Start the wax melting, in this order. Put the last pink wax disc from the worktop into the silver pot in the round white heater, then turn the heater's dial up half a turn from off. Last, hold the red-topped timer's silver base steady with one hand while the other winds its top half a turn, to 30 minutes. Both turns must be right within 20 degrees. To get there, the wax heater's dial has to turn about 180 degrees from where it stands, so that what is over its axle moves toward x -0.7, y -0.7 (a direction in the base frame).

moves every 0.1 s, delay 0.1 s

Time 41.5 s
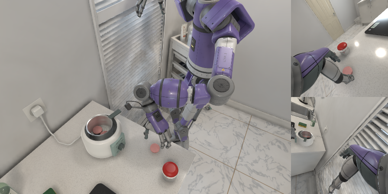C544 R505590482500600500402500478096t515488623i521606624m504606625r487607622e524528562 L509679366498600492433505574071t539489623i521409626m504396625r487423622e567624383

hold
hold
hold
hold
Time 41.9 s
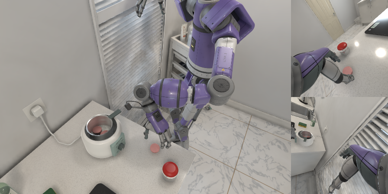C544 R505590482500600500402500478096t515488623i521606624m504606625r487607622e524528562 L509679366498600492433505574071t539489623i521409626m504396625r487423622e567624383

hold
hold
hold
hold
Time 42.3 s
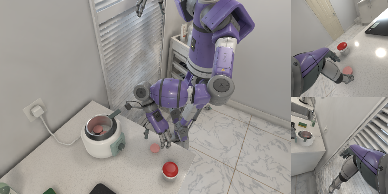C544 R505590482500600500402500478096t515488623i521606624m504606625r487607622e524528562 L509679366498600492433505574071t539489623i521409626m504396625r487423622e567624383

hold
hold
hold
hold
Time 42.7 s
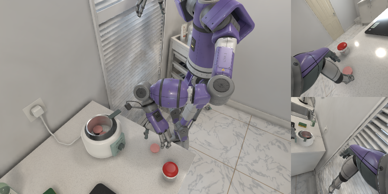C544 R505590482500600500402500478096t515488623i521606624m504606625r487607622e524528562 L509679366498600492433505574071t539489623i521409626m504396625r487423622e567624383

hold
hold
hold
hold
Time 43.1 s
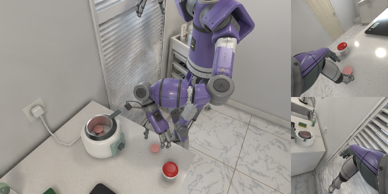C544 R505590482500600500402500478096t515488623i521606624m504606625r487607622e524528562 L509679366498600492433505574071t539489623i521409626m504396625r487423622e567624383

hold
hold
hold
hold
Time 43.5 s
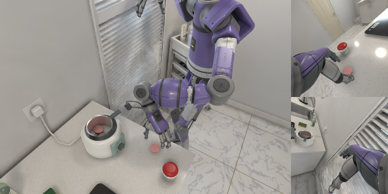C544 R505590482500600500402500478096t515488623i521606624m504606625r487607622e524528562 L509679366498600492433505574071t539489623i521409626m504396625r487423622e567624383

hold
hold
hold
hold
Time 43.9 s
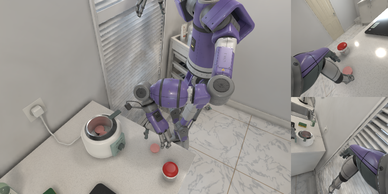C544 R505590482500600500402500478096t515488623i521606624m504606625r487607622e524528562 L509679366498600492433505574071t539489623i521409626m504396625r487423622e567624383

hold
hold
hold
hold
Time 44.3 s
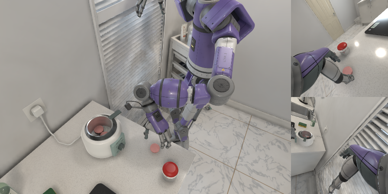C544 R505590482500600500402500478096t515488623i521606624m504606625r487607622e524528562 L509679366498600492433505574071t539489623i521409626m504396625r487423622e567624383

hold
hold
hold
hold
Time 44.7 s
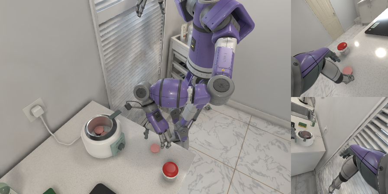C544 R505590482500600500402500478096t515488623i521606624m504606625r487607622e524528562 L509679366498600492433505574071t539489623i521409626m504396625r487423622e567624383

hold
hold
hold
hold
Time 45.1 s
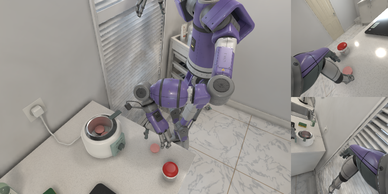C544 R505590482500600500402500478096t515488623i521606624m504606625r487607622e524528562 L509679366498600492433505574071t539489623i521409626m504396625r487423622e567624383

hold
hold
hold
hold
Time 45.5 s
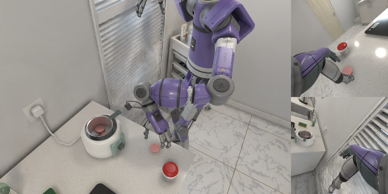C544 R505590482500600500402500478096t515488623i521606624m504606625r487607622e524528562 L509679366498600492433505574071t539489623i521409626m504396625r487423622e567624383

hold
hold
hold
hold
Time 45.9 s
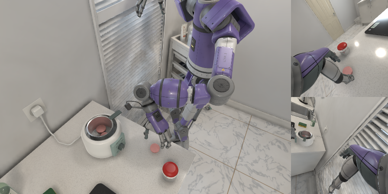C544 R505590482500600500402500478096t515488623i521606624m504606625r487607622e524528562 L509679366498600492433505574071t539489623i521409626m504396625r487423622e567624383

hold
hold
hold
hold
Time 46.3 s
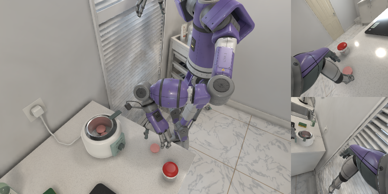C544 R505590482500600500402500478096t515488623i521606624m504606625r487607622e524528562 L509679366498600492433505574071t539489623i521409626m504396625r487423622e567624383

hold
hold
hold
hold
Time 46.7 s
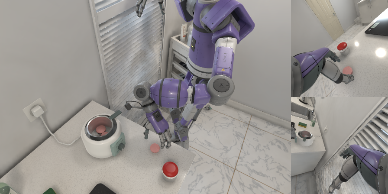C544 R505590482500600500402500478096t515488623i521606624m504606625r487607622e524528562 L509679366498600492433505574071t539489623i521409626m504396625r487423622e567624383

hold
hold
hold
hold
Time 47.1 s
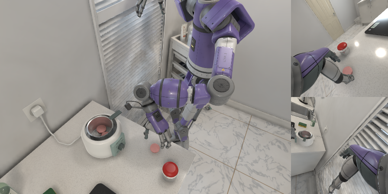C544 R505590482500600500402500478096t515488623i521606624m504606625r487607622e524528562 L509679366498600492433505574071t539489623i521409626m504396625r487423622e567624383

hold
hold
hold
hold
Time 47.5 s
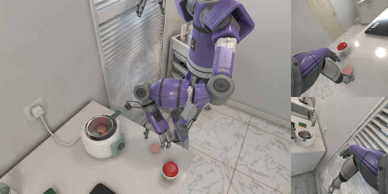C544 R505590482500600500402500478096t515488623i521606624m504606625r487607622e524528562 L509679366498600492433505574071t539489623i521409626m504396625r487423622e567624383

L496511495500497500500
L492522490500495501500
L492528491
L496525496
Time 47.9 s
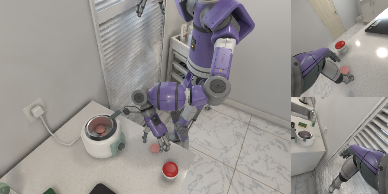C544 R505590482500600500402500478096t515488623i521606624m504606625r487607622e524528562 L507686363498600492429504571071t539489623i521409626m504396625r487423622e564627385

L499516499499499500500
hold
hold
hold
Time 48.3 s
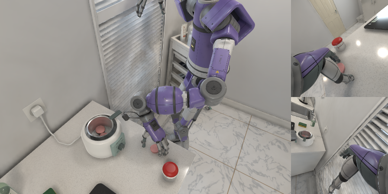C544 R505590482500600500402500478096t515488623i521606624m504606625r487607622e524528562 L507690363498600491429504570071t539489623i521409626m504396625r487423622e563629386

hold
hold
Lt487495501i500507500m500507500r500508500
Lt480479501i500517500m500519500r499510501
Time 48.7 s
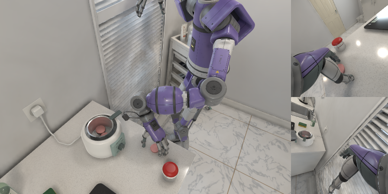C544 R505590482500600500402500478096t515488623i521606624m504606625r487607622e524528562 L507690363498600491429504570069t537488624i521411626m504398625r487425622e563629386

Lt480475501r499512500
Lt487478500i500513500m500515501r500513498
Lt492484499i500512500m500513501r501514497
Lt490472493m500513501
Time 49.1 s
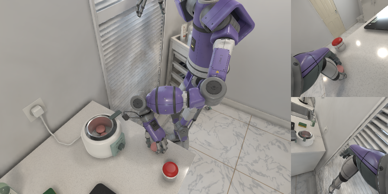C544 R505590482500600500402500478096t515488623i521606624m504606625r487607622e524528562 L507690363497600491429504570034t520471627i521426626m504419626r485435622e563628386

Lt488463487m500513499r503514496
Lt489466485m500509499r502510497
Lt498489495m500510498
Lt504513505m500505499
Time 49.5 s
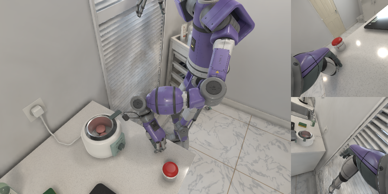C544 R505590482500600500402500478096t515488623i521606624m504606625r487607622e524528562 L507690363498600491429504570000t508438615i521434626m504431626r487448619e563629386

Lt506520508m500502499
L500500500t505517507m500499500
Lt503510503
hold
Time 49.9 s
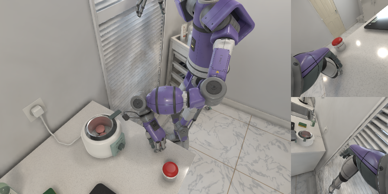C544 R505590482500600500402500478096t515488623i521606624m504606625r487607622e524528562 L507690363498600491429504570010t514459624i521434626m504433625r488450619e563629386

L497499502501500502500
L491498506504500507500
L485497510506500512500
L480496514507500516500
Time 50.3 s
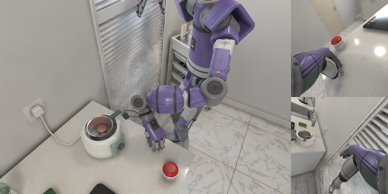C544 R505590482500600500402500478096t515488623i521606624m504606625r487607622e524528562 L503689365489599496429495570012t515461624i521434626m504433625r488450619e564628386

L476496516509500519500
L475495516510500519500
L476492514510499518500
L477487512511497516500e504496497
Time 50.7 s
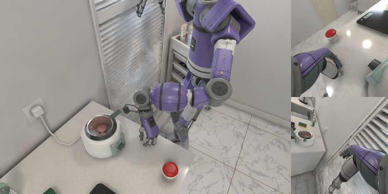C544 R505590482500600500402500478096t515488623i521606624m504606625r487607622e524528562 L493687372463593508433468567012t515461624i521434626m504432625r488449619e568628385

L478482509513494513500e499494497
L481477504514491508500
L484474500515488505500
L488472497515487502500
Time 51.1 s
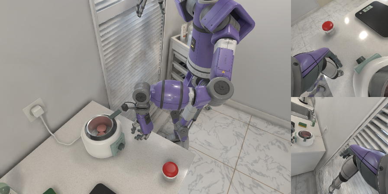C544 R505590482500600500402500478096t515488623i521606624m504606625r487607622e524529562 L484678374449584520432447551012t515461624i521434626m504433625r488449619e566626384

L490471495514487500500
L490471494511486499500
L487472494508486498500
L484474493505487497500
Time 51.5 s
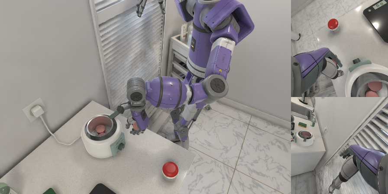C544 R505590482500600500402500478096t515488623i521606624m504606625r487607622e524529562 L480666372445580523424440527013t515461624i521434626m504432625r488449619e558623385

L480476493500489496500
L477479493493492494500
L475483493487495492500
L474486493482499490500
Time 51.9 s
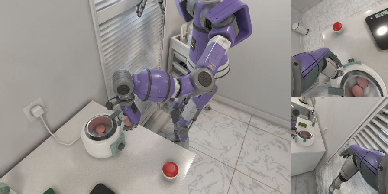C544 R505590482500600500402500478096t515488623i521606624m504606625r487607622e524529562 L471658369449585511417448521013t515461624i521434626m504432625r488449619e544617391

L474489494476502490500
L476493496472506491500
L478497498469509493500
L478499499468511495500
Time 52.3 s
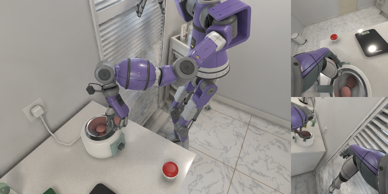C544 R505590482500600500402500478096t515488623i521606624m504606625r487607622e524529562 L462655366460590481414470542012t515461624i521434626m504432625r488450619e531613399

L479502501469511498500
L478504503472512501500e495508509
L477506507476513504500e498509506
L477507508480513506500e500510505
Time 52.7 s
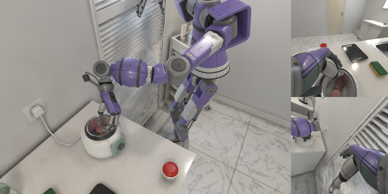C544 R505590482500600500402500478096t515488623i521606624m504606625r487607622e524528562 L452655366454576455423491564012t515461624i521434626m504432625r488450619e529616403

L478511510483512507500
L478510509485510509500
L481508507487507509500
L486505504489501509500
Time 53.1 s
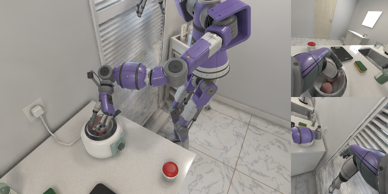C544 R505590482500600500402500478096t515488623i521606624m504606625r487607622e524529562 L443658369439559447434499575012t515461624i521434626m504432625r488450619e528621406

L491503502492498507500e493511515
L496501501496498504500e496508510
hold
hold
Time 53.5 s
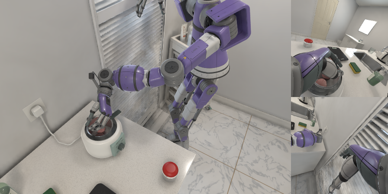C544 R505590482500600500402500478096t515488623i521606624m504606625r487607622e524529562 L441658369437551442433500574012t515461624i521434626m504432625r488450619e526624410

hold
L500501500
hold
hold
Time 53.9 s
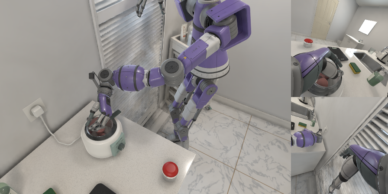C544 R505590482500600500402500478096t515488623i521606624m504606625r487607622e524529562 L441659369437551442433500574012t515461624i521434626m504432625r488450619e526624410

hold
hold
hold
hold
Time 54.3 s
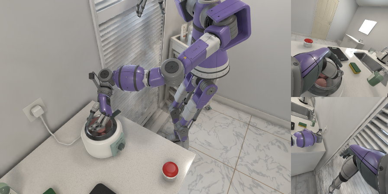C544 R505590482500600500402500478096t515488623i521606624m504606625r487607622e524529562 L441659369437551442433500574012t515461624i521434626m504432625r488450619e526624410

hold
hold
hold
hold
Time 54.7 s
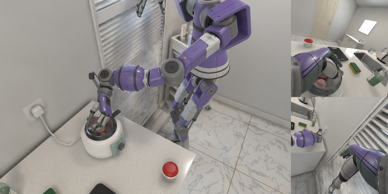C544 R505590482500600500402500478096t515488623i521606624m504606625r487607622e524529562 L441658369437551442433500574012t515461624i521434626m504432625r488450619e526624410

hold
hold
hold
hold
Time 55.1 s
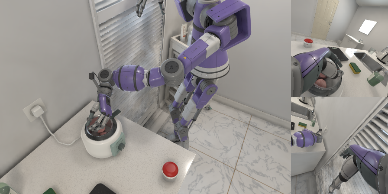C544 R505590482500600500402500478096t515488623i521606624m504606625r487607622e524529562 L441658369437551442432500574012t515461624i521434626m504432625r488450619e526624410

hold
hold
hold
hold
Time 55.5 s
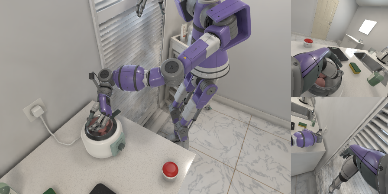C544 R505590482500600500402500478096t515488623i521606624m504606625r487607622e524529562 L441658369437551442432500574012t515461624i521434626m504432625r488450619e526624410

hold
hold
hold
hold
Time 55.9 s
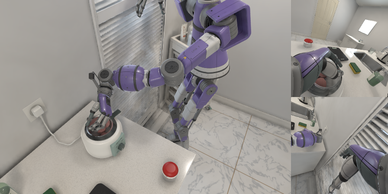C544 R505590482500600500402500478096t515488623i521606624m504606625r487607622e524529562 L441658369437551442433500574012t515461624i521434626m504432625r488450619e526624410

hold
hold
hold
hold
